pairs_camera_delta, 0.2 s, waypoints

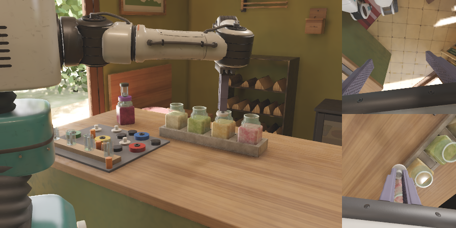R 171 -25 1111, -1 96 27, 1 -27 96, 15. L -668 -80 849, 0 96 27, -94 9 -33, 128. Base. Camera 439, 0 -96 -27

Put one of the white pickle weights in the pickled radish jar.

R: position x=+52 y=-12 z=+7 rotation rx=+0.3 ry=+3.6 rz=+0.3 grip=-4 | L: position x=+0 y=+0 z=+0 | base forward=+0 left=+0 turn_left=+0.0
